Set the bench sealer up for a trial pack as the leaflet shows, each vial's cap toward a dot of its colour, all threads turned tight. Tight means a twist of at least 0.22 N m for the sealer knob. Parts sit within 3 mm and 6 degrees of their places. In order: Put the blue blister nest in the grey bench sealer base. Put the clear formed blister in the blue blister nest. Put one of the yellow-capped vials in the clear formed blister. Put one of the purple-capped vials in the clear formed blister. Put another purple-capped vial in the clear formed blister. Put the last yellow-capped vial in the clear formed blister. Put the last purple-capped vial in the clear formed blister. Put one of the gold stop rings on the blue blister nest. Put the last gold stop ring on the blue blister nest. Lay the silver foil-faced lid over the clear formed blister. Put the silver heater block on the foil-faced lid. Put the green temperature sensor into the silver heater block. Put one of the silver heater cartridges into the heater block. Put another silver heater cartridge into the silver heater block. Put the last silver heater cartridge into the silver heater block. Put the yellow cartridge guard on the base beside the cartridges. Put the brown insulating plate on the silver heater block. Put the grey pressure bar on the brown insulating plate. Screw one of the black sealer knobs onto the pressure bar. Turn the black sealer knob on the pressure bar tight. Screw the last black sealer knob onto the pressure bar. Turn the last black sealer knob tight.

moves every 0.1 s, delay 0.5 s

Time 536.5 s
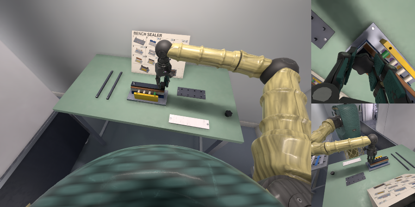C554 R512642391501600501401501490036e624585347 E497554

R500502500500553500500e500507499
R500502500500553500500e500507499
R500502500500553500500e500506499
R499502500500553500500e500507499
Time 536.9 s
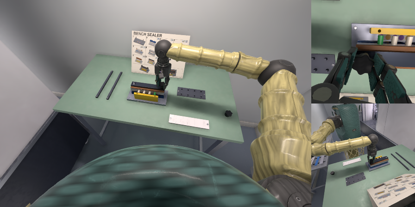C554 R512642391502600500420501561036e623587347 E497554

R499502500500552500500
R500502500500551500500e502506498
R500502500500551500500e501509498
R500502500500551500500e501508498
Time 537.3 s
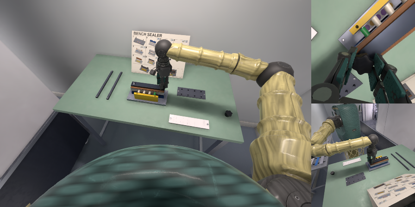C554 R512642391501600499487501599036e623590347 E497554

R500502500500551500500e501507498
R500502500500551500500e501507498
R500502500500551500500e501508498
R500502500500551500500
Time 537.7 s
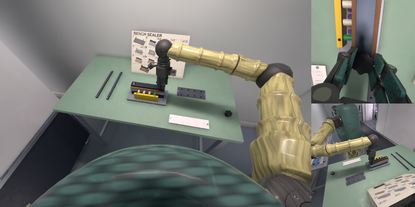C554 R512642391500600498559501580036e623592347 E497554

R500502500500551500500e501506498
R500502500500551500500e500509498
R500502500500551500500e500509498
R500502499500551500500e501508498
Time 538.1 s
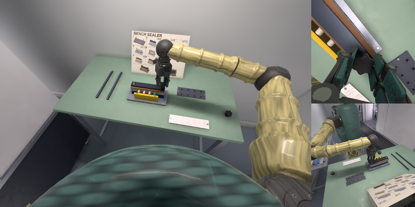C554 R512642391499600499598501518036e624595346 E497554

R500502499500551500500e501507498
R500502499500551500500e498508499
R500502499500551500500
R500502500500538500500e499506499
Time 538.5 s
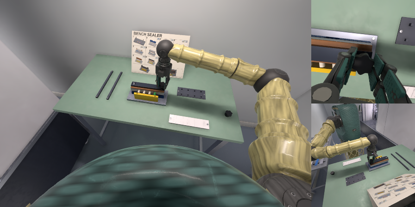C554 R513643391499600500583501445036e624597345 E497554

R500502500500517500500
hold
R500502500500501500500
hold
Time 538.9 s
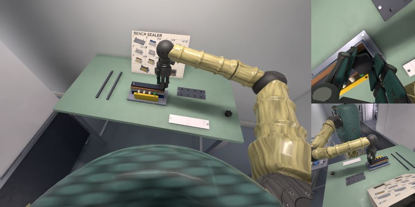C554 R513643391499600501523501403036e623600345 E497554

R500500500
hold
hold
hold
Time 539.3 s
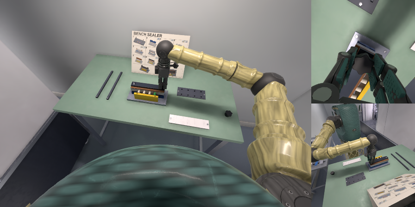C554 R513643391499600501498501400036e623601345 E497554

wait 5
R500500500500500500516
hold
hold
hold
R499500499500494500500
R499501499500475500500e501497500
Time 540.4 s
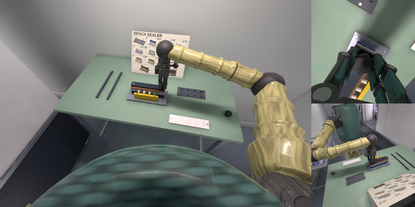C554 R513643391499600501498501400038e623601345 E497554

R499502500501457500500e501497500
R499502500501450500500
R499500500500449500500e501494501
R500498500500449500500
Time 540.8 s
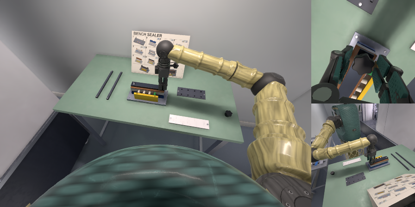C554 R513643391499600501501501400052e623600345 E497554

R500500499500449500500e500494501
R500500500500450500500e500495501
R500500500500450500500e498495502
R500499500500449500500e499493502
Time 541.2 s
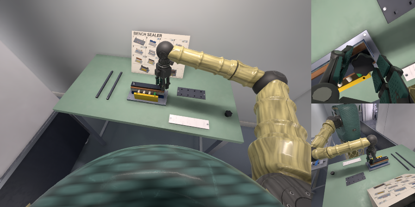C554 R512643391498600501565502424052e624598345 E497554

R500499500500449500500e498495502
R500500500500450500500
R499500500500450500500e499493502
R499500500501449500500e500495501
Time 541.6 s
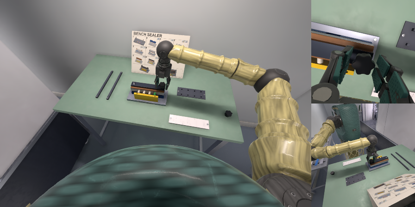C554 R512644391498600499600502490052e624595345 E497554

R500500499501449500500e499497501
R500499500500449500500e500495501
R500500500500449500500e498494502
R499500500500450500500e500495501
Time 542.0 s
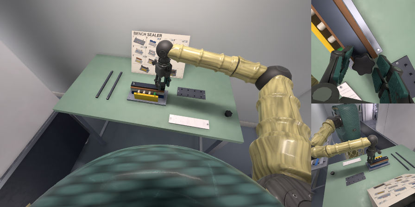C554 R512643391499600498579502562052e624592346 E497554

R500500499500450500500e499496501
R500499500500449500500e499496501
R500499500501449500500
R500500500501450500500e499494501
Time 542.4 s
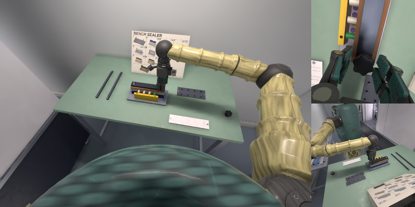C554 R512643391500600498513502599052e623590347 E497554

R500500500500450500500e501496500
R499500500500449500500e501497500
R499499500500449500500e501496500
R500499499500450500500e500497500
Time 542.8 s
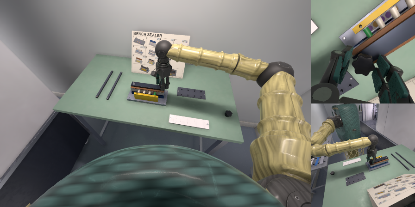C554 R512643391501600499441501581052e623588347 E497554

R500500500500454500500
R500501500500459500500e501495500
R500500500500470500500
R499499500500481500480e502501499
